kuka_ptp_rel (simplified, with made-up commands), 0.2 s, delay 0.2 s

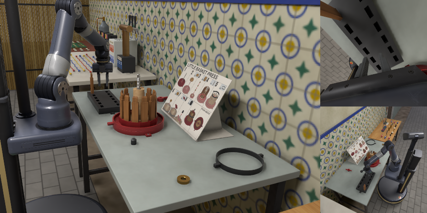R joints -47 31 89 0 60 154, 360 320 131, 0 -1 -100, 96 -30 0, 32. Torso joints 429. Base. Camera -16 -1335 587, 38 86 -33, 92 -40 3

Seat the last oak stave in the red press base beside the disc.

PTP_REL {A1 -4.35, A2 4.21, A3 -6.35, A4 -0.18, A5 1.69, A6 -1.72}
